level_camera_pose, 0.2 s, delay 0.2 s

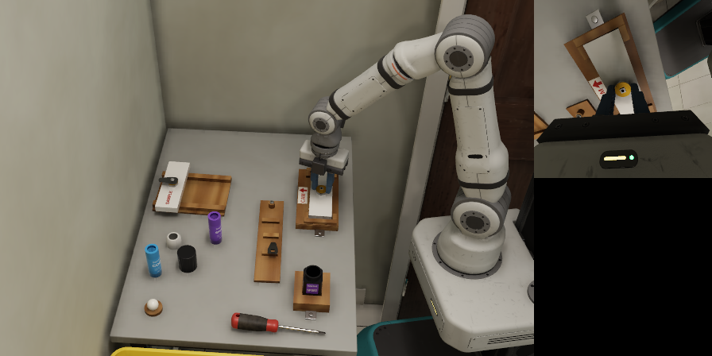R 139 1206 1260, 0 100 0, 93 0 -37, 26. Camera 1262, 0 68 73, 100 0 0
R535801565500600500593500463026

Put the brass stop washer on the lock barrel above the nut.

R535802565500600500593500463041
